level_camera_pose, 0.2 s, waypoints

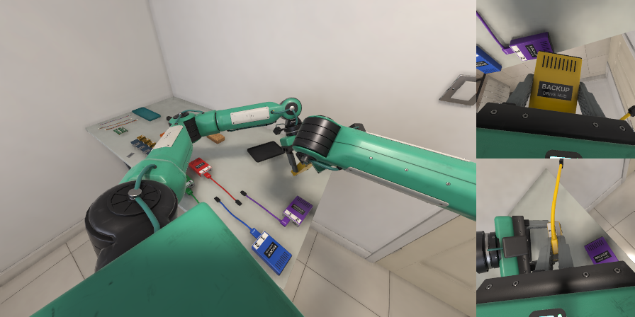R 241 333 383, 41 72 56, 43 39 -82, 9. L 242 405 423, 33 82 -46, 90 -13 41, 70. Camera 576, 0 66 75, 100 0 0
R560583346541572556543539418009 L561601356533582454590487541070

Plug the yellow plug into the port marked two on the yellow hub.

R560580344542572556543539418000 L560602356533582454590487541060
